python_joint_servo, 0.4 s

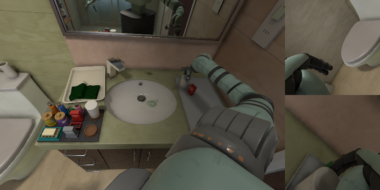R joints -21 64 28 85 65 -69 58, 295 -727 93, -1 -1 -100, 57 -82 1, 52, tips 13 7 104, 17 72 106, 3 72 105. L joints 119 77 -146 135 -164 69 -67, 399 327 138, 0 0 -100, -87 -50 0, 81, tips 13 10 103, 18 -89 104, 3 -90 105. Torso joints 275. Base. Head -46 45. Camera 95 -60 601, 42 -51 -75, -72 -69 7
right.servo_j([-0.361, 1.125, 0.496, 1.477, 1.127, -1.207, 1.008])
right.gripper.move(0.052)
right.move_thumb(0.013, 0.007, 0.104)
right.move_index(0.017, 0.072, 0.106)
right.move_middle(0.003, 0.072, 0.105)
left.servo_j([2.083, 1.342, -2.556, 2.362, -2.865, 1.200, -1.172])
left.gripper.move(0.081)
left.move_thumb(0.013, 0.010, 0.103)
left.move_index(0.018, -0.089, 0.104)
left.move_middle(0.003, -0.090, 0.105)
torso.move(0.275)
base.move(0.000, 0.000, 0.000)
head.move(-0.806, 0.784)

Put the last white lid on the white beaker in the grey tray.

right.servo_j([-0.350, 1.119, 0.484, 1.464, 1.117, -1.196, 1.001])
right.gripper.move(0.037)
right.move_thumb(0.013, 0.011, 0.104)
right.move_index(0.017, 0.069, 0.106)
right.move_middle(0.003, 0.070, 0.105)
left.servo_j([2.082, 1.339, -2.554, 2.361, -2.862, 1.199, -1.172])
